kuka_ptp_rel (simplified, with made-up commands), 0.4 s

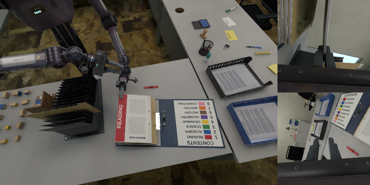R joints 67 22 -84 95 -14 -26 137, 583 167 1098, 58 72 -38, 16 -56 -81, 22. L joints 6 17 -21 61 -17 34 -71, 591 120 846, 82 -58 1, 9 14 99, 4. Torso joints 819. Base. Camera 982 62 1616, -41 20 -89, 52 85 -5

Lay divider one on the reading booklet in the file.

R: PTP_REL {A1 0.65, A2 1.33, A3 0.14, A4 -0.42, A5 -0.95, A6 3.21, A7 -1.19}
R: GRIP(13.1)
L: PTP_REL {A1 0.92, A2 0.27, A3 -0.04, A4 -1.11, A5 -0.32, A6 0.46, A7 0.30}
L: GRIP(0.0)
